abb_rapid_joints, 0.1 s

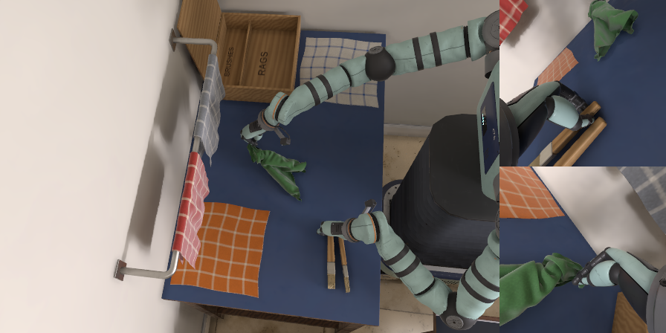R joints 76 12 -46 38 55 -63 47, 699 -37 70, 0 0 -100, 98 17 0, 0, tips 9 41 104, 17 33 101, 1 48 108. L joints 16 36 -24 120 43 -92 71, 446 205 13, 0 -7 -100, -100 -1 0, 10, tips 13 -28 105, 16 -50 105, 5 -50 106. Torso joints 236. Base. Camera 519 560 1364, 13 -37 -92, -99 -12 -9
T_ROB_R: MoveAbsJ [75.7,12.2,-46.5,38.2,54.6,-63.5,47.4], vmax, fine, tool0;
T_ROB_R: g_MoveTo 0.0;
T_ROB_R: Set_thumb [8.8,41.2,103.7];
T_ROB_R: Set_index [16.8,32.6,101.4];
T_ROB_R: Set_middle [0.8,47.8,108.2];
T_ROB_L: MoveAbsJ [15.6,36.0,-23.9,120.4,43.2,-92.5,70.7], vmax, fine, tool0;
T_ROB_L: g_MoveTo 9.7;
T_ROB_L: Set_thumb [13.2,-28.1,104.9];
T_ROB_L: Set_index [16.3,-50.2,105.5];
T_ROB_L: Set_middle [4.9,-50.5,105.7];
Set_torso [236.4];
Set_base [0.0,0.0,0.0];

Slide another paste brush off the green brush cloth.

T_ROB_R: Set_thumb [16.4,69.9,87.8];
T_ROB_R: Set_index [14.9,21.2,94.1];
T_ROB_R: Set_middle [4.0,30.4,98.6];
T_ROB_L: MoveAbsJ [15.6,35.9,-24.0,120.3,43.2,-92.4,70.6], vmax, fine, tool0;
T_ROB_L: g_MoveTo 0.0;
T_ROB_L: Set_thumb [14.2,-41.6,99.9];
T_ROB_L: Set_index [16.3,-41.7,102.4];
T_ROB_L: Set_middle [4.9,-46.5,104.2];
Set_base [0.0,0.1,0.0];
